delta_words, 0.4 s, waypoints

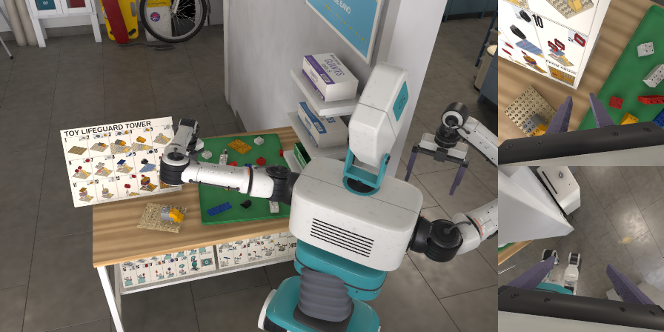R 598 942 1070, 0 100 0, 89 0 -46, 128. L -228 1167 1347, -11 99 10, 68 0 73, 42. Base. Camera 1246, 1 64 77, 100 -2 0

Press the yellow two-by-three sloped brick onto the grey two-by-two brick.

R down 1 tipaway 0 L right 104 down 7 away 34 tipnear 4 cw 23 tipright 3 B500500500
